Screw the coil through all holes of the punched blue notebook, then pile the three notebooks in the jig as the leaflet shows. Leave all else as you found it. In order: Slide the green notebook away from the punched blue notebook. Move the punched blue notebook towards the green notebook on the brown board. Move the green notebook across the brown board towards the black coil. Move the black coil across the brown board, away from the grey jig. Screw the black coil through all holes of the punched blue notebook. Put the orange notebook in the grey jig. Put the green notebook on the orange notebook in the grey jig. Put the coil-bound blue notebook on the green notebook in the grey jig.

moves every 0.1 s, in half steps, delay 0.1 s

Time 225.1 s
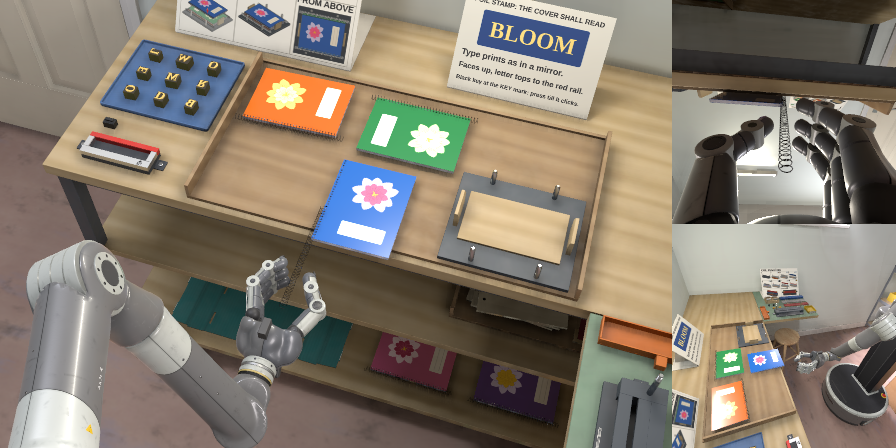C554 R477824451530500595405513530027t500474676i530524678m500525678r470524678e411737392

R500502497467502400500
R501502498467502400500e448534482
R501502498467502400500
R498502499467502400500
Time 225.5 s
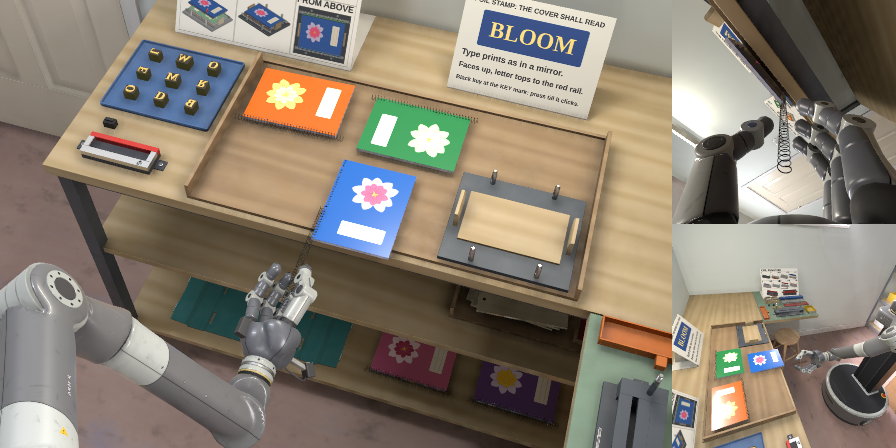C554 R477824451530500595444581517027t500474676i530524678m500525678r470524678e397745388

R498500499467500403500e459532478
R501500498469500404500
R501502498471502405500
R498502499478502431500e477520484
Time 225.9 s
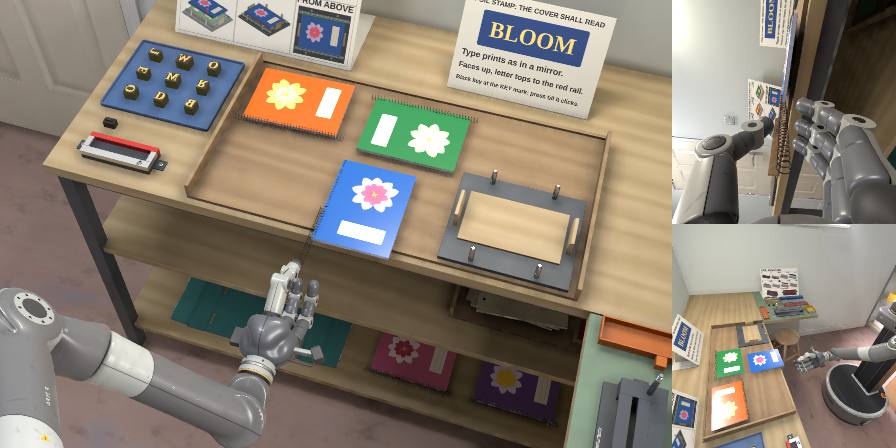C554 R477824451530500595517598494027t500474676i530524678m500525678r470524678e388753383

R498500499491500470500
hold
hold
Rt500501500i500499500r500499500
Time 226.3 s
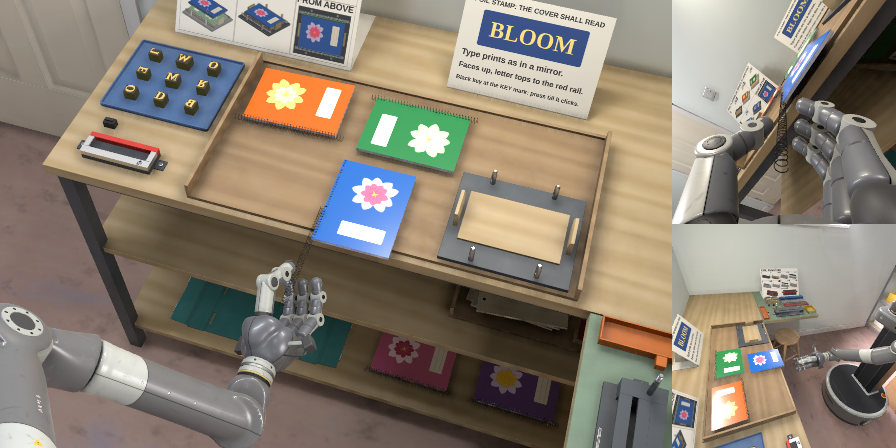C554 R477825451531500595547587485027t500474676i530524678m500525678r470524678e385756381

Rt500505500i500495500m500496500r500495500
R500500500500500503500
R500500500501500506500t500505500i500495500r500495500
R500500500502500507500t500505500i500495500m500496500r500495500
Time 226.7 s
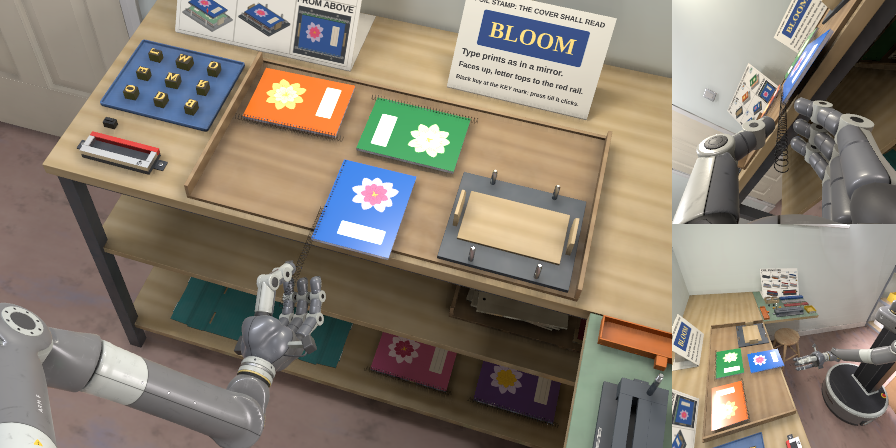C554 R477825451531500595546588485022t500477676i530521678m500522678r470521678e385756381

R500500500504500514500t500505500i500495500m500496500r500495500
R500500500509500527500t500505500i500495500m500496500r500495500
R502500501518500555500t500505500i500495500m500496500r500495500
R502500501527500582500t500505500i500495500m500496500r500495500
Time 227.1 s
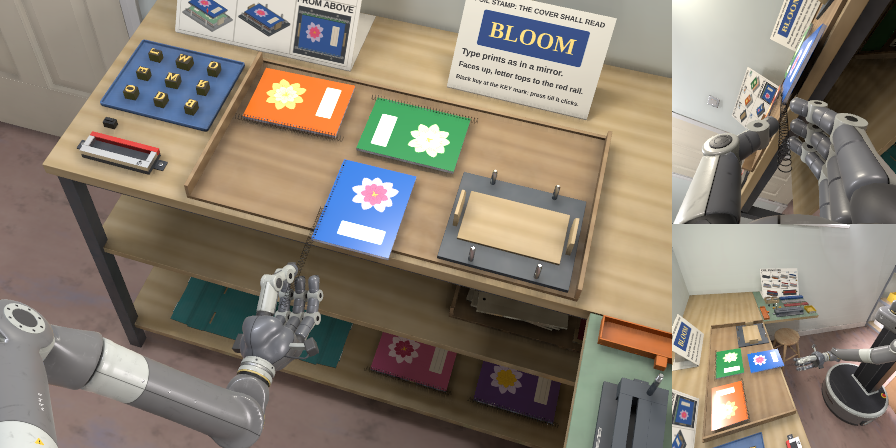C554 R477825451531500595534593489013t500482676i530515678m500518678r470515678e386755382

R502500501531500593500t500499500i500495500m500501500r500495500e541464525
R500500500531500596500t500499500i500494500r500495500
R502498501533500597500t500502500i500499500m500499500r500499500
R502500501533500600500t500506498i500499499m500496499r500499499e549466521
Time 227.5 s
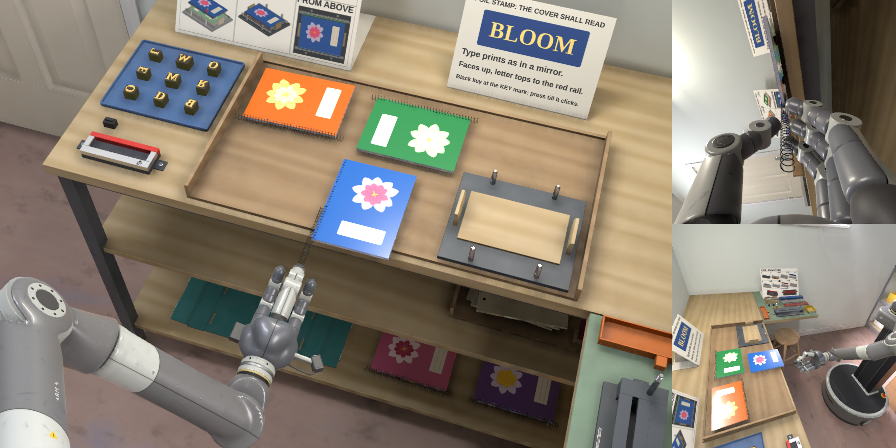C554 R477825451531500595468594510012t500483676i530510678m500518678r470510678e394747387

R502500501534500601500t500510496i500498498m500494498r500498498
R500500500533498600500t500510496i500497498m500494498r500497498e559462519
R499498502533498600500m500493498
R502500501533498600500
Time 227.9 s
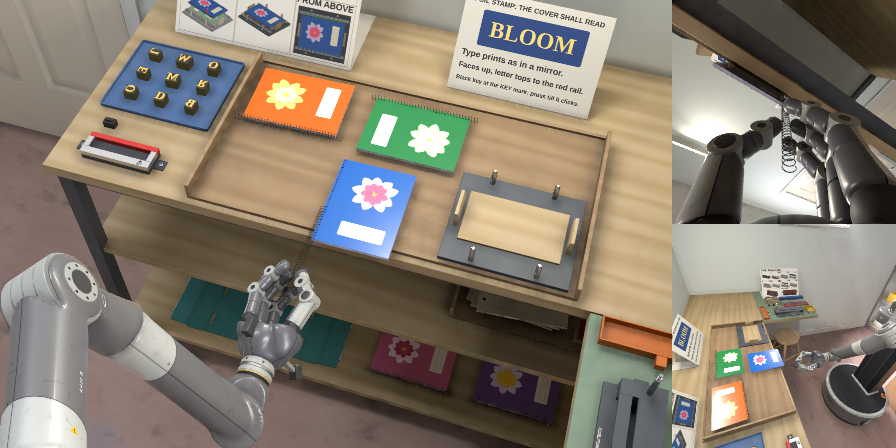C554 R477825451531500595413540529008t500486675i530507677m500518678r470508677e405740391

R502500501534500601500
R502500501534500601500
R502500501533498600500m500491497
R502500501533498600500
